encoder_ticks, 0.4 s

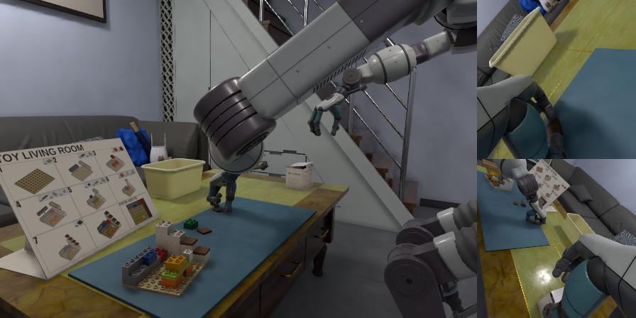R joints 80 97 -68 119 106 -34 -36, 542 -458 276, 0 0 -100, 70 71 0, 50, tips 22 23 153, 30 93 155, 6 93 154. L joints 83 28 -82 90 15 -61 57, 755 19 9, 5 16 -99, -95 30 0, 13, tips 24 -34 133, 26 -81 135, 9 -54 90. Torso joints 288. Camera 105 865 369, 55 -82 -16, -83 -56 1
2963,3149,1276,3398,3249,1658,1638,50,22,23,153,30,93,155,6,93,154,2993,2367,1112,3067,2219,1356,2691,13,24,-34,133,26,-81,135,9,-54,90,288

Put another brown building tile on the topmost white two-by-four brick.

2963,3149,1276,3398,3249,1658,1638,50,22,23,153,30,93,155,6,93,154,3004,2377,1123,3100,2236,1327,2679,0,25,-38,132,27,-76,134,9,-54,84,288
